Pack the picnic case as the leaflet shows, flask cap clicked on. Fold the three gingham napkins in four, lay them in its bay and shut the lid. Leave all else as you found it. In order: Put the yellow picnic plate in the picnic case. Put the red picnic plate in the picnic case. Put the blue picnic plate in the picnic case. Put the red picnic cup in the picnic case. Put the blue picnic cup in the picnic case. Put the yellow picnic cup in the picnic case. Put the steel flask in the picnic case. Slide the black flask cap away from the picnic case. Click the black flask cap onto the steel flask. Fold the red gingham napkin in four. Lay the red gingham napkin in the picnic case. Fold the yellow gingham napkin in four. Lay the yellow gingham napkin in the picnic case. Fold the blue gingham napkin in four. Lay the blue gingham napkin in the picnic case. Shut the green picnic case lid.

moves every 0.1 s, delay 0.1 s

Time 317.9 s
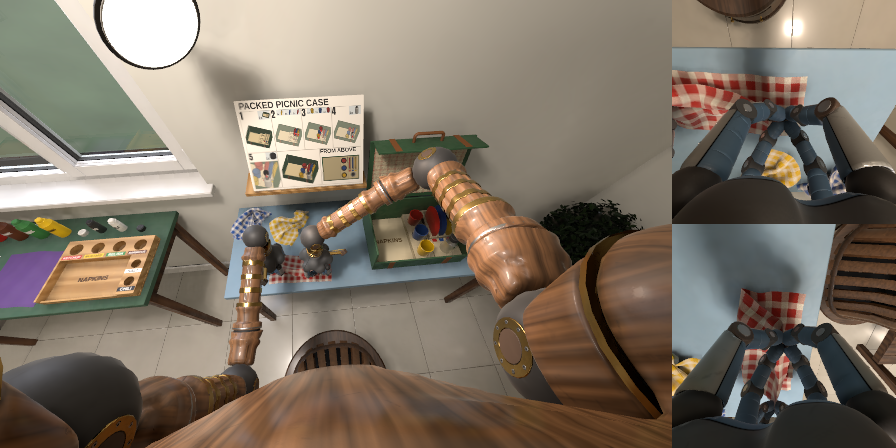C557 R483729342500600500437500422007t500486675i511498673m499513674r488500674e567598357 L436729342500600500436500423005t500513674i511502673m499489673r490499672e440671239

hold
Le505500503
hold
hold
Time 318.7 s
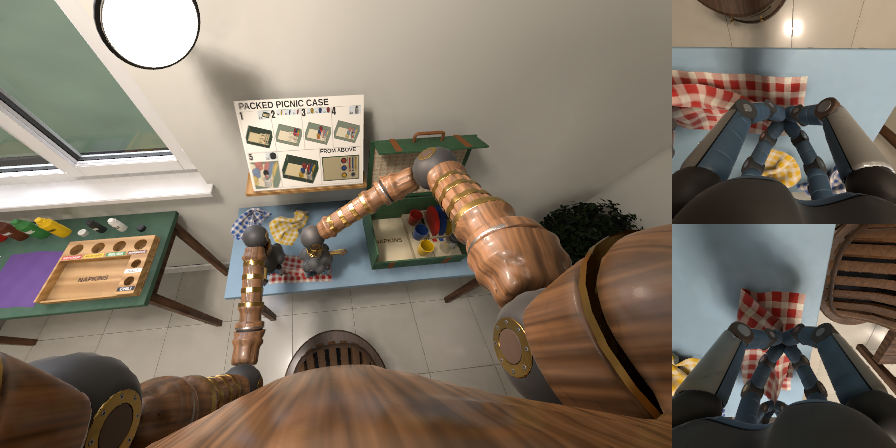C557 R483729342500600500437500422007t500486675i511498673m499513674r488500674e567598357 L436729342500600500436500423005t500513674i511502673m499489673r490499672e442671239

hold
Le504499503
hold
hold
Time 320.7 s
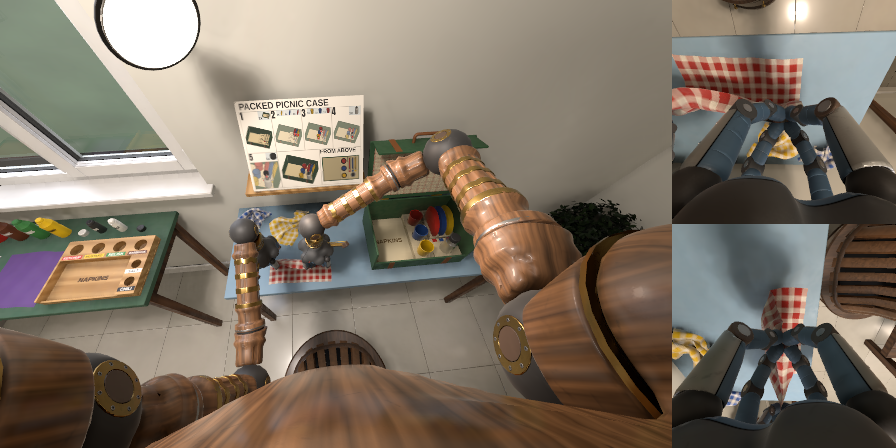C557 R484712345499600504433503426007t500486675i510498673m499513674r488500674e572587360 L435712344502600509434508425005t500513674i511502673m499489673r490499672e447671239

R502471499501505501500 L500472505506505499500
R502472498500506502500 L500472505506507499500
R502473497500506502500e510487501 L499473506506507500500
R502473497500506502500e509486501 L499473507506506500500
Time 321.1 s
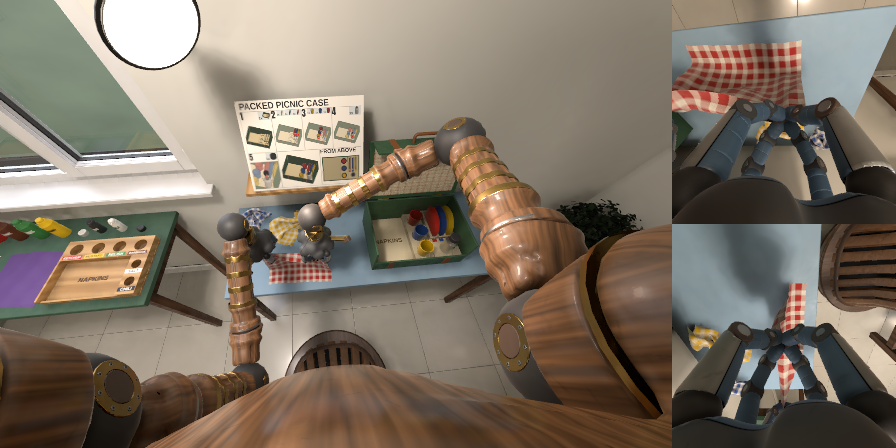C557 R485698346498600506427502432007t500486675i510498673m499513674r488500674e577580361 L434698347506598518429517432005t500513674i511503673m499489673r490499672e445671240

R501473497500506502500e509485501 L499473507506506499500
R501474497500507502500 L500473507506507500500
R501475495499508502500 L501475507506508500500
R501478491498510503500 L503477510506511501500
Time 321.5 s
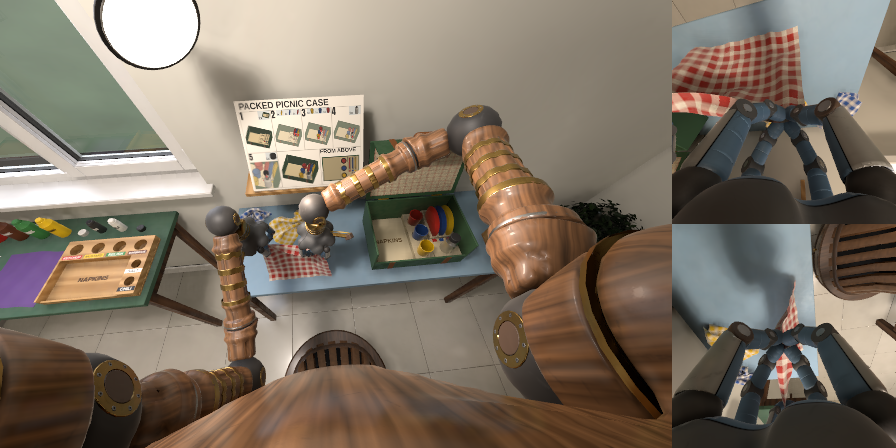C557 R485687345496600507421501438007t500486675i510498673m499513674r488500674e581574361 L434687351508596525423522440005t500513674i511503673m499489673r490499672e443671244

R500480490498512504500 L504480512506513503500
R499481489498514504500 L505481513506514504500
R499481487497515504500 L505481513506514504500
R498484487497515504500 L506484512505514504500
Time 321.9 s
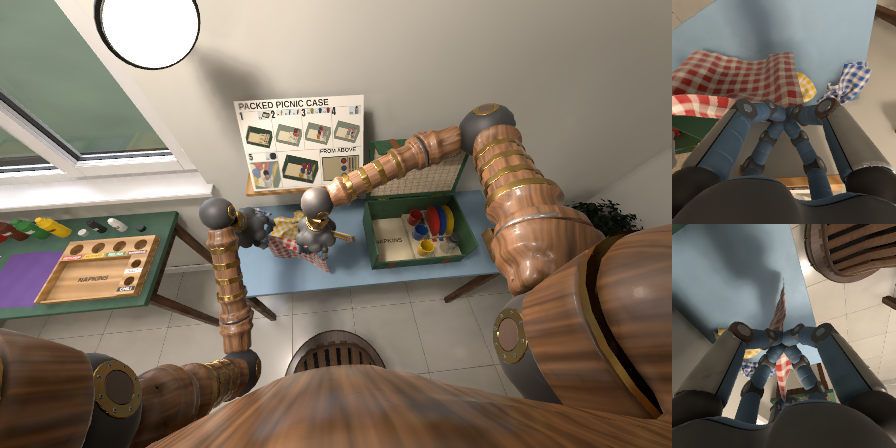C557 R485677341491599505411494455007t500487675i510498673m499513674r488500674e587573360 L436676357510594533412524459005t500514674i510503673m499489673r490499672e439671249

R498488487497515503500e508505497 L507487512505514504500e487498513
R496491487496515504500e506507497 L508491512504514505500
R495494488496515504500 L509494512503515506500
R494495488496516504500 L511495512503515506500i471497477
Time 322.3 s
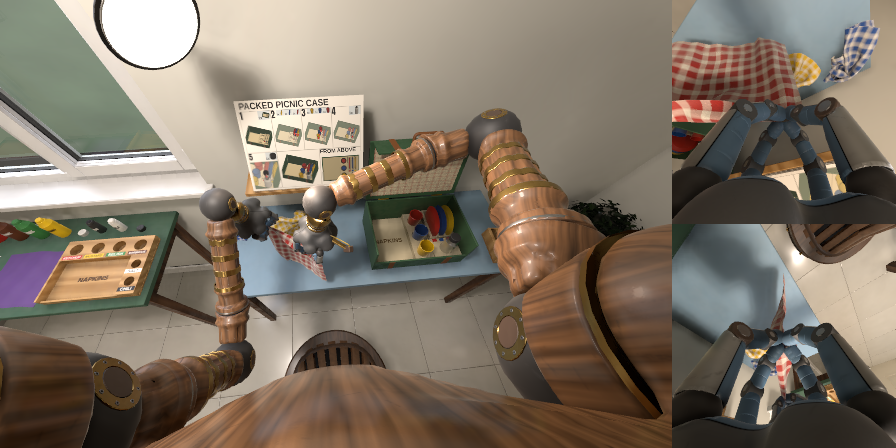C557 R483671335486599503403487477007t500487675i511498673m499513674r488500674e591575359 L439671363511592537404519480005t500514674i510503673m499489673r490499672e434670254

R494496488496516504500 L511495512503514505500
R493497488497515502500 L512496511503515506500
R491498488496515501500 L513498509502515507500
R489499489496516500500 L512499508502514508500
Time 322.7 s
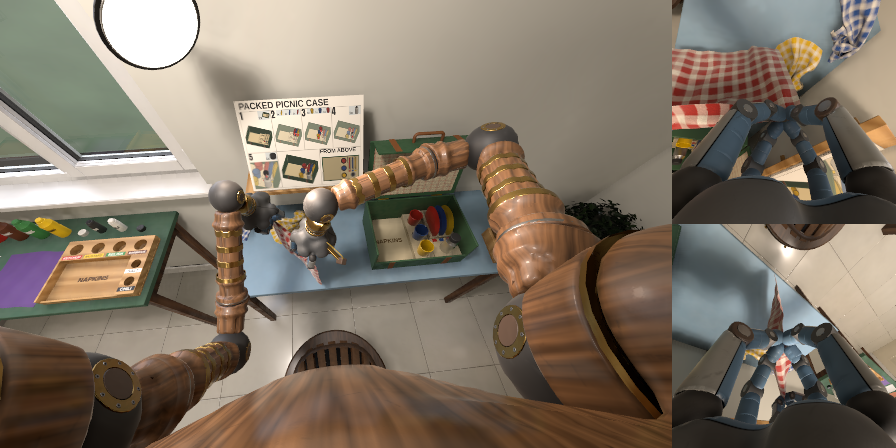C557 R481669331481598501402481499007t500487675i511498673m499513674r488500674e592582357 L443669368511592538401512501005t500514674i510503673m499489673r490499672e430668260

R489500490496516500500 L513499509502515508500
R489500491496516500500e489513499 L514499508502515507500
R488500492497516500500e488511500 L514500507502514507500
R488501493497515500500e487512499 L514501506501514508500
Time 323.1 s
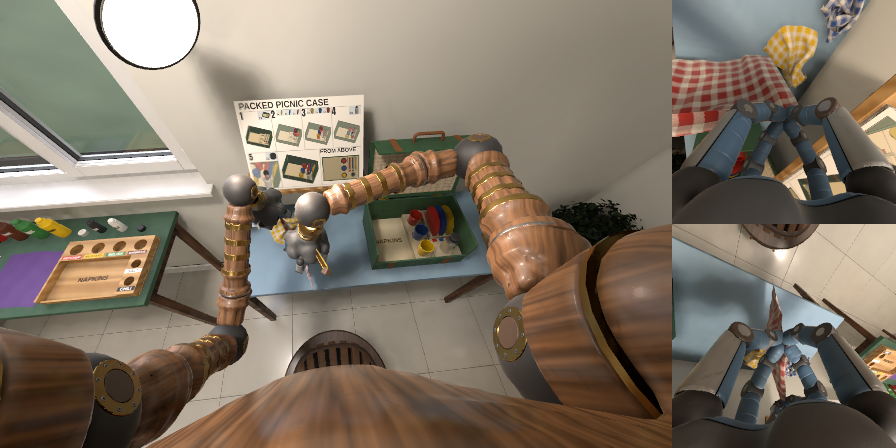C557 R476669327481598499406482528007t500487675i511497673m499513674r488500674e587589356 L450669373509592538404498527005t500514674i510503673m500489673r490499672e428667265

R488501493496515499500 L515500505501515508500
R488501495497514499500 L515500504502514506500
R489501496498513499500 L513501503502512505500
R490501496498511500500 L510501502501510505500
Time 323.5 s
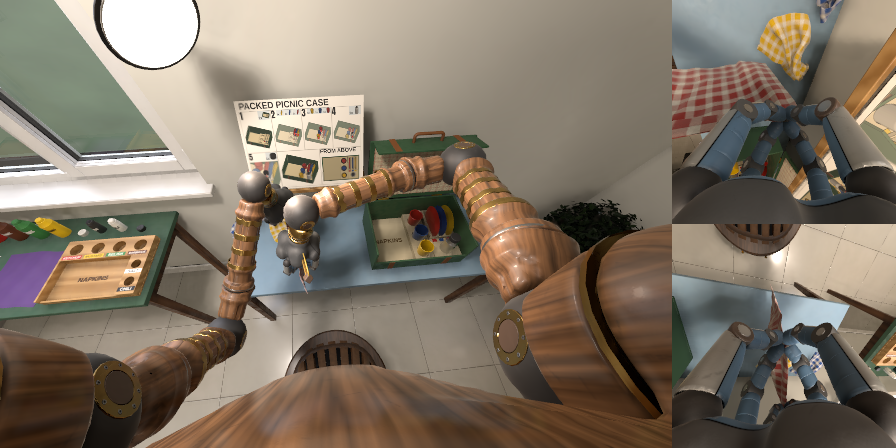C557 R471669324482598498413485547006t500487674i511497673m499513674r488500674e581595356 L455669375506592538412488545005t500514674i510503673m500489673r491499672e427666268

R492501496498509500500 L508500501500508504500
R495500497498506500500 L507500500500506503500
R497499498499504500500 L505500500501504502500
R498500498500503500500 L503499500501502501500
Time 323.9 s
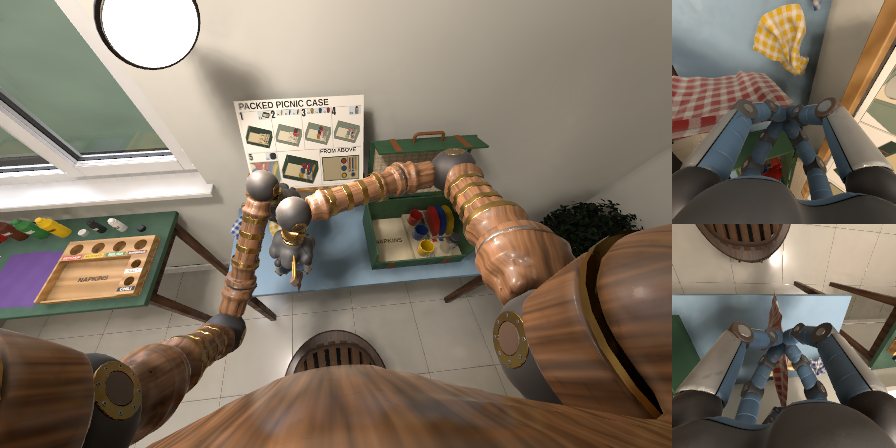C557 R467670323483598498422488561006t500487674i511497673m499513674r488500674e578598355 L459670377505593538420482557005t500514674i510503673m500489673r491499672e426665271

hold
hold
hold
hold
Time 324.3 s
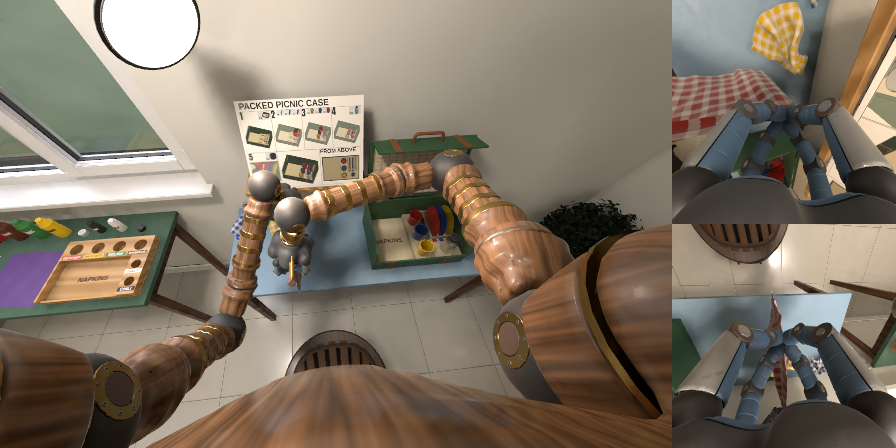C557 R466670323483598498424488564006t500487674i511497673m499513674r488501674e577599355 L460670377505592538422480559005t500514674i510503673m500489673r491499672e426665271

hold
hold
hold
hold
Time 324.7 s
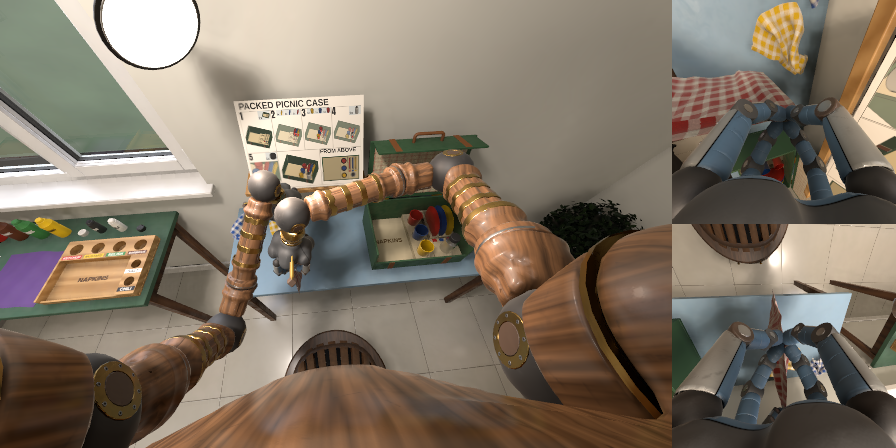C557 R466670323483598498424488564006t500487674i511497673m499513674r488501674e577599355 L460670377505592538422480559005t500514674i510503673m500489673r491499672e426665271

hold
R502502499 L502502499500501501500
R503504499 L503505499
R504507499 L505508500
R506510499e506502498 L506510500499500500500
R508513500e508502498 L508513500499500501500
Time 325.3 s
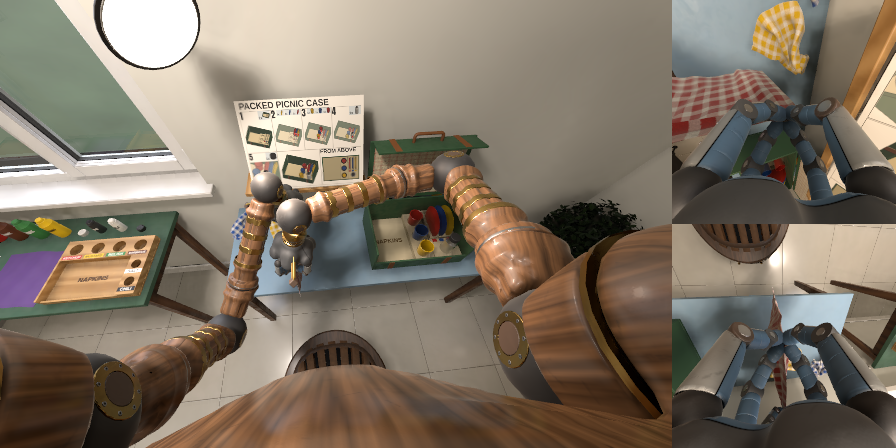C557 R467672323483599498424488564006t500487674i511497673m499513674r488501674e578600355 L462672377505592538422480559005t500514674i510503673m500489673r491499672e427665270

R510515500 L509514500499500501500
R513516500500500499500 L513516500
R516516500 L516516500
R518515501500500499500 L519515501500500500500
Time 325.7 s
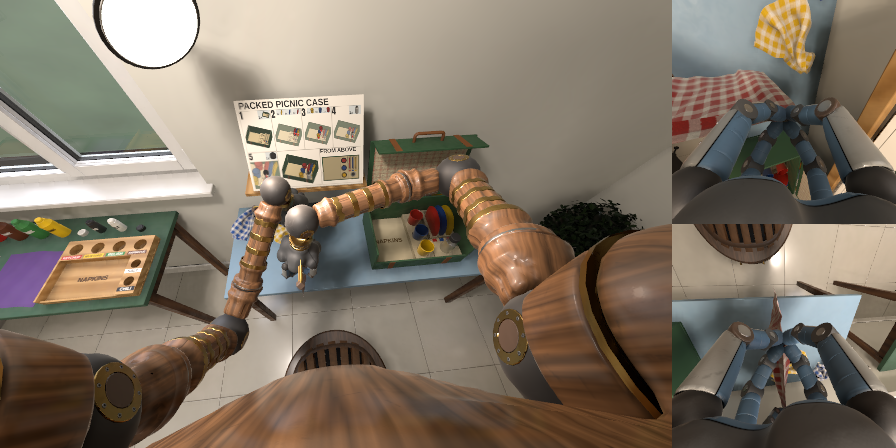C557 R470678323483599498424488564006t500487674i511497673m499513674r488501674e582602353 L465678378504593536422480560005t500514674i510503673m500489673r491499672e429666269

R520514501500500498500 L520514501499500500500
R521514501500500498500 L521513502
R521514501500500498500e516499495 L521513501
R520514501500500498500e515498496 L520514501500500500500
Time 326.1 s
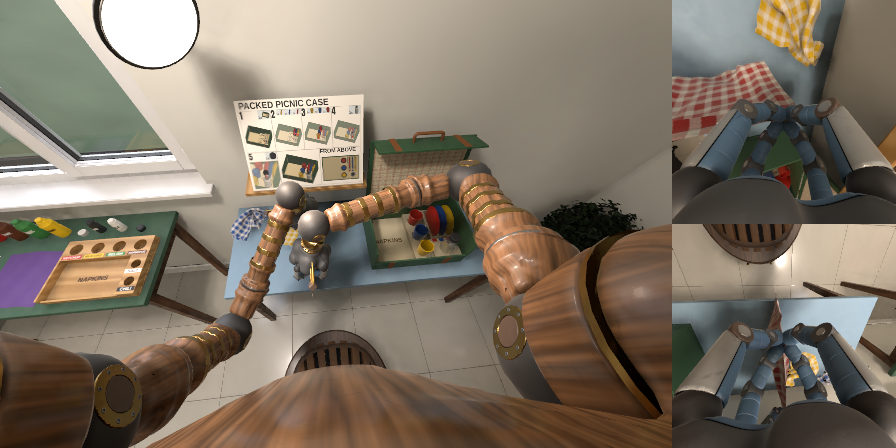C557 R480686324485599498423490564006t500487674i511497673m499513674r488501674e590604350 L474686379504594535422481560005t500514674i510503673m500489673r491499672e431666270

R520514501500500498500e515499495 L520514501499500500500
R520514501501500498500e515500495 L519514501
R520513501501500498500 L520513501
R520513500500500498500 L520513501499500499500
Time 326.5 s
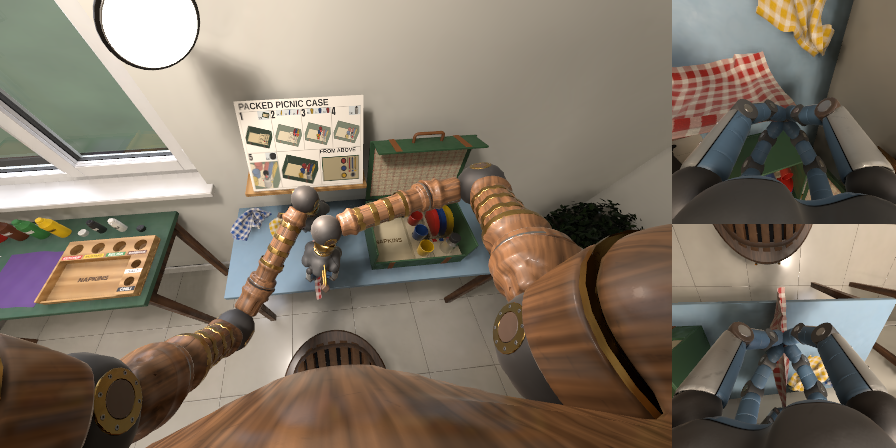C557 R489693325488599498423492563006t500487674i511497673m499513674r488501674e597603348 L483693380503594534422481560005t500514674i510503673m500489673r491499672e432665272

R520513501500500497500 L520513502
R520513501500500497500 L520513501499500500500
R521513501500500497500 L521513501498501500500
R521513501501500497500 L521512502
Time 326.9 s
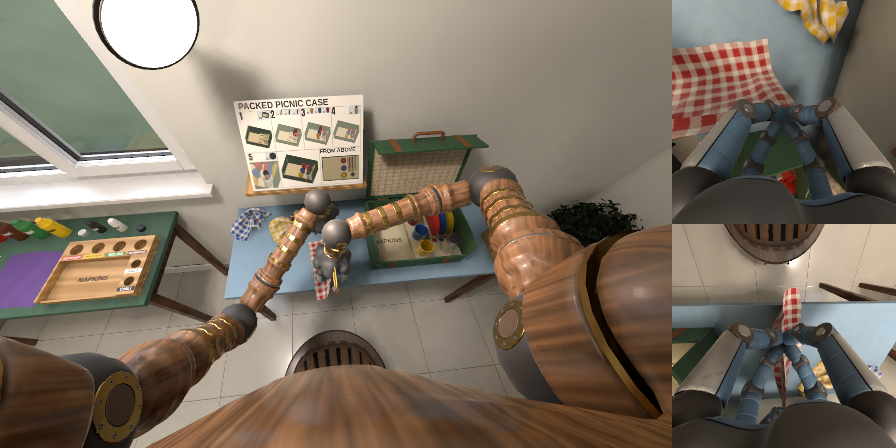C557 R497698326491600498423494563006t500487674i511497673m499513674r488501674e603604345 L491698380503595532422482560005t500514674i510503673m500489673r491499672e433664276

R520513502501501497500e510496497 L521512501499500499500
R520513501500500497500 L520512501499500499500
R520512501500500497500 L519512502499500499500
R518511501500500497500 L518511501498500499500
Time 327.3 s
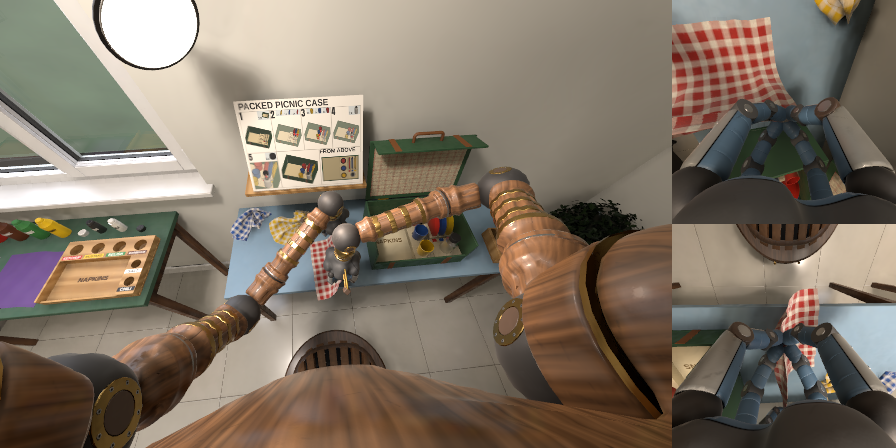C557 R508705327496600499423497563006t500487674i511497673m499513674r488501674e608603343 L502705382503595530422484561005t500514674i510503673m500489673r491499672e435662282

R515510500500500497500 L516509500
R512508500 L513507500499501499500
R510506500501500499500 L510506500
R508504499501500499500 L507504500
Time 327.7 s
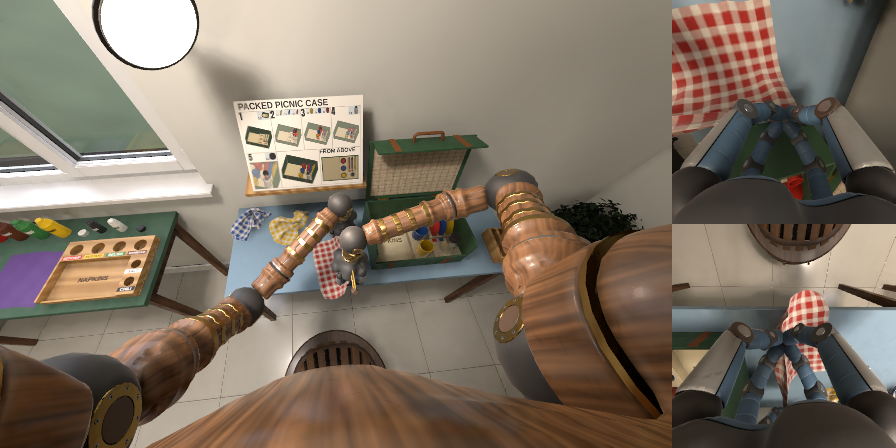C557 R514709328499600499423500563006t500487674i511497673m499513674r488501674e612602341 L509710382504596527422486561005t500514674i510503673m500489673r491499672e438660286

R505503499500500499500 L505502499500500500500
hold
L500500499
hold
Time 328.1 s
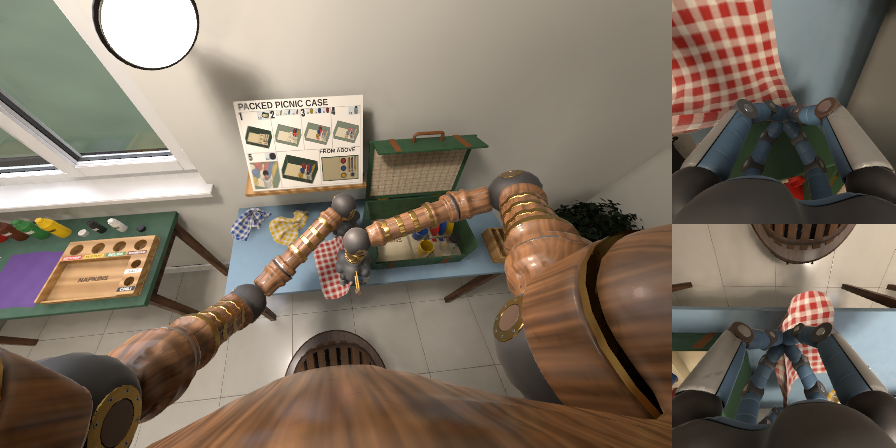C557 R518712328500600499423500563006t500487674i511497673m499513674r488501674e613602340 L512711382504596527422486561005t500514674i510503672m500489673r491499672e439659288

hold
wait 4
L498499499
R498499499 L497499499
hold
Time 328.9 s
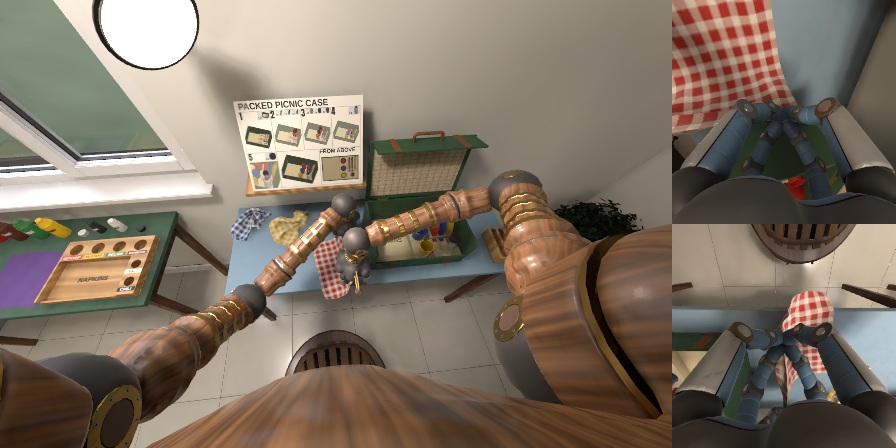C557 R518712328500600499423500563006t500487674i511497673m499513674r488501674e613602340 L512711382504596527422486561005t500514674i510503673m500489673r491499672e439659288

R498500498
hold
hold
hold
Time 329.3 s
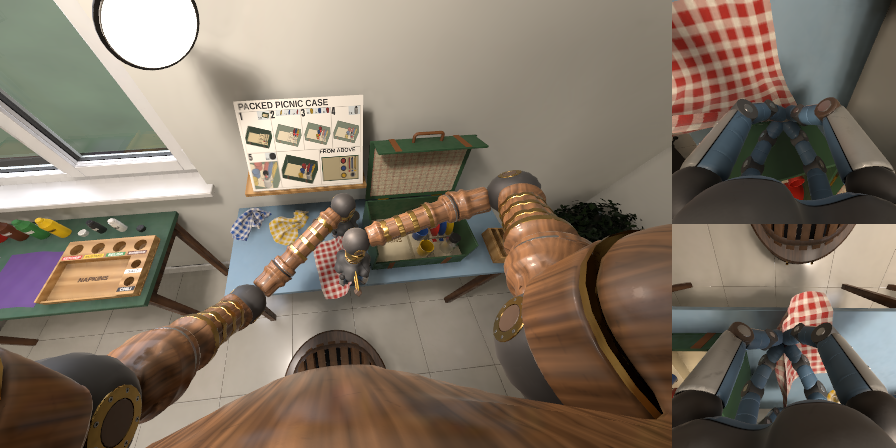C557 R517712328500600499423500563006t500487674i511497673m499513674r488501674e613603341 L512711382504596527422486561005t500514674i510503673m500489673r491499672e439659288

hold
R499501500 L498501499
R500503500500499500500 L497503499499499500500
R500505500500498500500 L496505500499498500500
R500507501500498499500 L495506501499497499500
R499509501500497499500 L494509500498497499500
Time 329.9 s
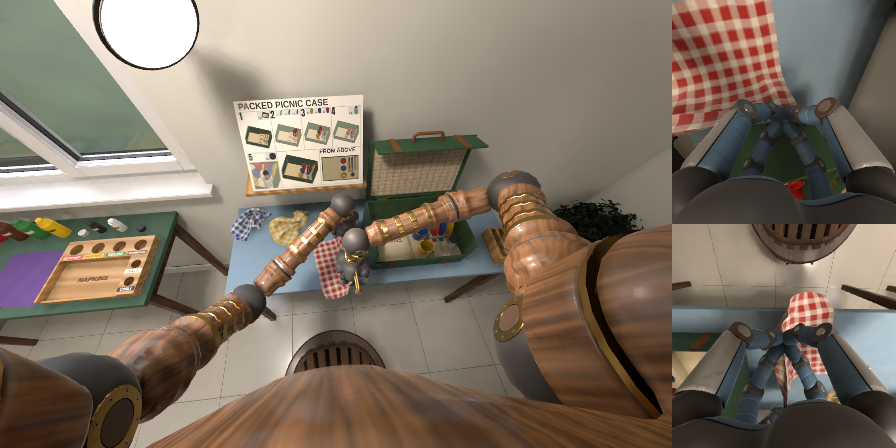C557 R517713328500600499422500562006t500487674i511497673m499513674r488501674e613603341 L511713383504597526421487560005t500514674i510503672m500489673r491499672e439659288

R498510500500496500500 L492510500498497500500
R495510499501496500500e493503503 L489510499498497500500
R492510499501497500500e489503505 L485510497497497500500
R489509497500497500500 L482509496497497500500
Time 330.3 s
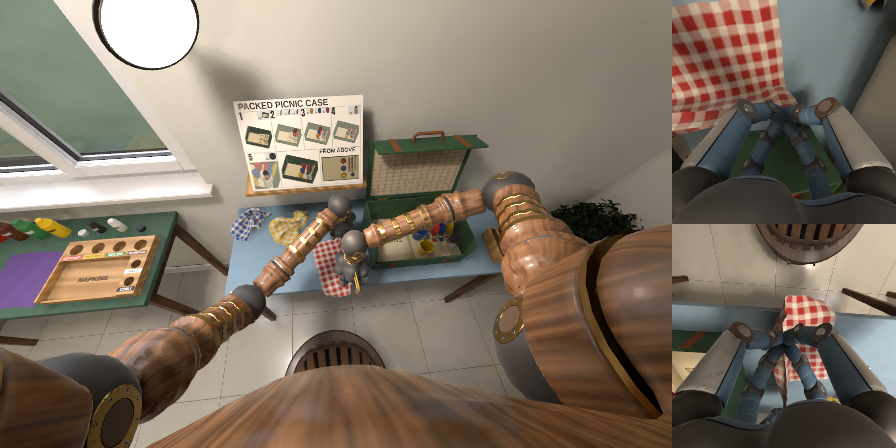C557 R517718329500600500418501558006t500487674i511497673m499513674r488501674e610604341 L508718383503597523418489557005t500514674i510503672m500489673r491499672e438659287

R487509496500497500500 L481508495497497500500
R486509495500497500500 L481508495497497500500
R486508494500497500500 L481509495497497500500
R486509495 L481510494497497500500
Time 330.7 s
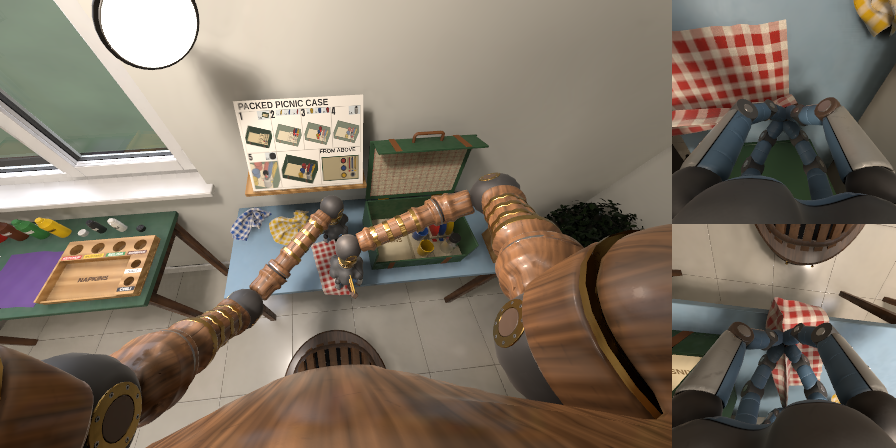C557 R512722328501600500416501555006t500487674i511497673m499513674r488501674e604607343 L501721381502598519416492554005t500514674i510503672m500489673r491499672e437661284

R485510495500499500500 L482510495497498500500
R485512495500499500500 L482511496497499500500
R485513495 L484513495496500501500
R486514495 L485514495496500501500
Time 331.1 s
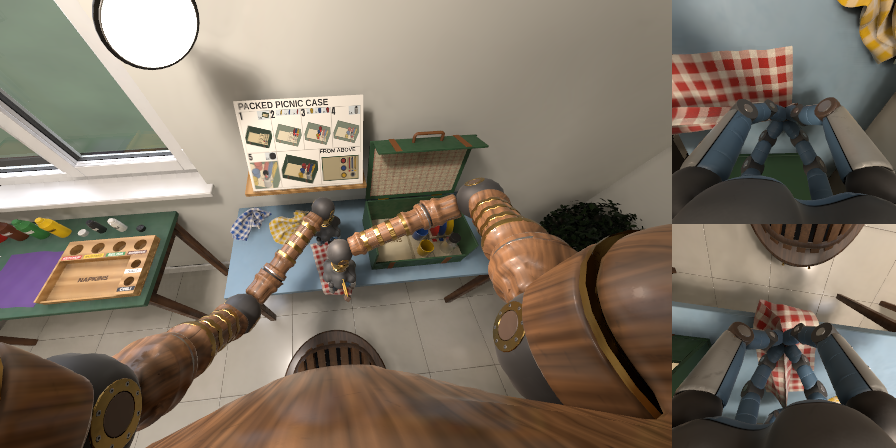C557 R505727326501600499415501552006t500487674i511497673m499513674r488501674e597612343 L492727379502599513414495551005t500514674i510503672m500489673r491499672e435662282

R487514495501499501500 L486514496497499501500
R489514496 L488514496497499501500
R492513495e488507499 L491513497e495497505
R494511497500500500500 L494511498498500500500e496497506
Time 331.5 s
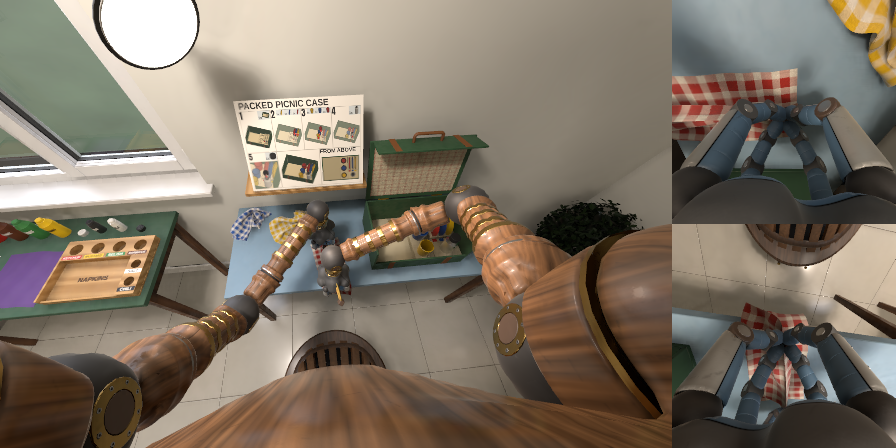C557 R500734324500600500414500551006t500487674i511497673m499513674r488501674e592618342 L486734378500600508414496550005t500514674i510503672m500489673r491499672e434662281

R495509498 L495509498
R497507498 L497506498499500501500
R498505498 L497504499
hold
